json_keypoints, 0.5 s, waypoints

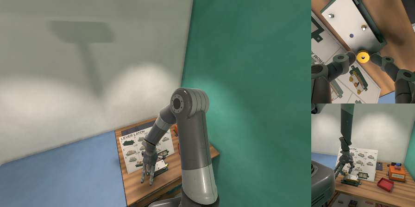R 419 117 77, 0 0 -100, -92 38 0, 28, tips 0 -27 176, 30 113 166, 0 24 178, -30 115 166. Base. Camera 28 143 906, 82 -13 -56, -15 -99 0
{"arm": {"points": [419.8, 117.0, 197.3, 441.6, 107.3, 77.3, 397.3, 125.8, 77.4], "thumb": [0.0, -26.9, 175.6], "index": [30.3, 113.4, 165.9], "middle": [0.0, 24.4, 177.9], "ring": [-30.3, 114.7, 165.5]}, "base": [0.0, 0.0, 0.000]}

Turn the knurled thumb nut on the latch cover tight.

{"arm": {"points": [419.9, 116.7, 197.7, 436.2, 128.6, 77.7, 403.7, 105.5, 77.6], "thumb": [0.0, -23.2, 175.6], "index": [30.3, 123.6, 158.0], "middle": [0.0, 19.9, 177.9], "ring": [-30.3, 125.1, 156.9]}}
